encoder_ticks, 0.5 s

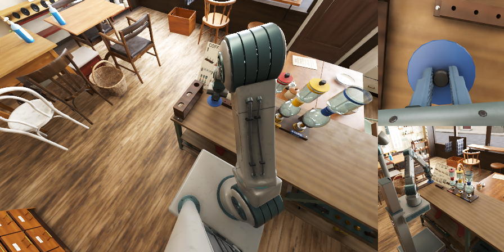R joints -55 36 -24 108 20 30 5, 491 304 900, 18 5 -98, 26 -97 0, 21. Torso joints 530. Base. Camera -22 183 1521, 39 23 -89, 52 -86 0
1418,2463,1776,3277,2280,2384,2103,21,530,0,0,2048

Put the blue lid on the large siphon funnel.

1449,2301,1709,3356,2204,2459,2073,1,530,0,0,2048
